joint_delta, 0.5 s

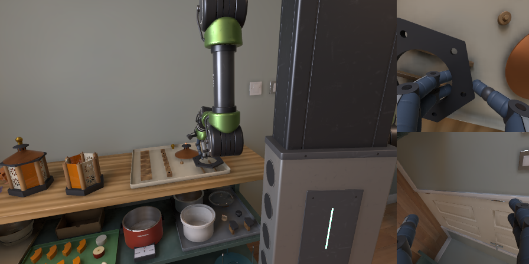R joints 6 -15 138 0 -105 0, 476 -259 247, 84 -8 -54, 53 -5 84, 126, tips 0 -75 146, 12 74 147, -12 74 147. L joints 6 -12 109 -15 -60 -156, 448 285 52, 0 0 -100, 89 46 0, 25, tips 0 21 144, 12 -21 146, -12 -22 146. Torso joints 751. Base. Camera -594 288 487, 96 1 -29, 0 -100 -3

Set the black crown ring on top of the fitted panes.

R500499500500500500500i500500500m500500500 L531510603522388457485t500476490i500519493m500520493 B500500500
